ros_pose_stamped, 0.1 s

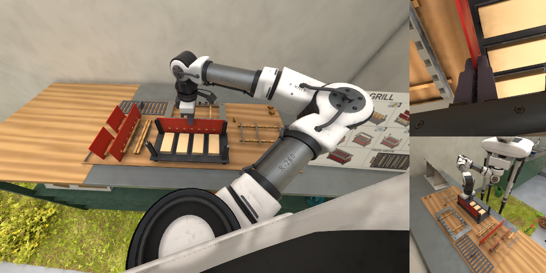R 636 -74 122, 0 0 -100, -95 32 0, 3. Base. Head -16 53. Camera 242 -21 535, 58 -17 -80, -28 -96 0
pose: {position: {x: 0.6356, y: -0.0743, z: 0.1220}, orientation: {x: 0.583, y: -0.812, z: -0.002, w: 0.000}}
gripper: {position: 0.0029}
base: {forward: 0.0000, left: 0.0000, turn_left: 0.000}
head: {pan: -0.280, tilt: 0.921}

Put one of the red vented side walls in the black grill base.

pose: {position: {x: 0.6356, y: -0.0744, z: 0.1130}, orientation: {x: 0.583, y: -0.812, z: -0.003, w: 0.001}}
gripper: {position: 0.0003}
head: {pan: -0.278, tilt: 0.920}
